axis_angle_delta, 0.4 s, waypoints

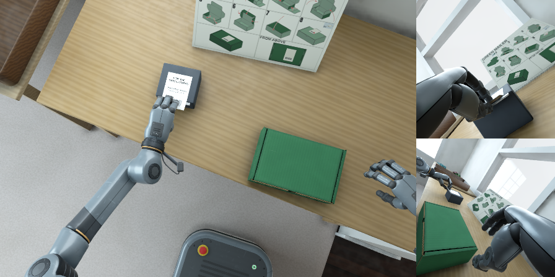R 545 -244 947, 18 39 -90, 58 70 42, 53, tips 17 12 124, 27 81 125, 6 82 124, -16 83 121. L 605 350 849, 71 5 -71, -70 -5 -71, 0, tips 17 -39 123, 24 -54 125, 6 -54 125, -13 -52 121. Base. Camera 380 167 1888, 15 5 -99, 30 -95 0

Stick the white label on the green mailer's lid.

right position: 0.1 0.0 0.0; thumb: 0.0 0.0 0.0; index: 0.0 0.0 0.0; middle: 0.0 0.0 0.0; ring: 0.0 0.1 0.0
left position: 0.0 0.0 0.2; rotation: -0.09 1.00 -0.01 1.3; thumb: 0.2 -1.2 -0.4; index: -0.1 0.8 -0.3; middle: 0.0 0.5 -0.2; ring: 0.0 0.2 -0.2
base: 0.0 0.0 0.0
